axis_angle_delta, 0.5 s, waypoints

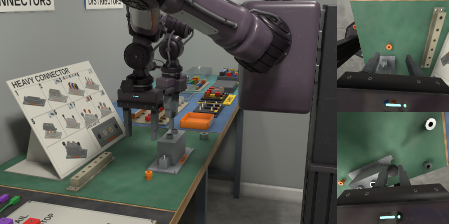R 368 -104 119, 1 0 -100, -34 -94 0, 24. L 372 165 132, 0 0 -100, 100 -9 0, 63. Base. Camera 11 1108 464, 28 -92 -26, -96 -29 0

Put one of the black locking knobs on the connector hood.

right position: -3.4 3.1 0.0; rotation: 0.02 0.02 1.00 13.8; gripper: 0.0
left position: 0.0 0.0 0.0
